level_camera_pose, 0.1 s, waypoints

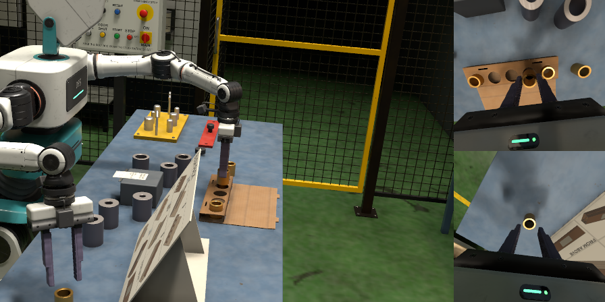R -290 741 1166, 9 98 -15, 87 0 49, 47. L 49 744 1847, 0 100 0, 7 0 100, 39. Base. Camera 825, 3 34 94, 100 -8 0
R428685541509598485587500549047 L512686712500600500507500600039 B500500500

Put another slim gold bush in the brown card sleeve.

R427695542509598485586500550054 L512692711500600500507500600028
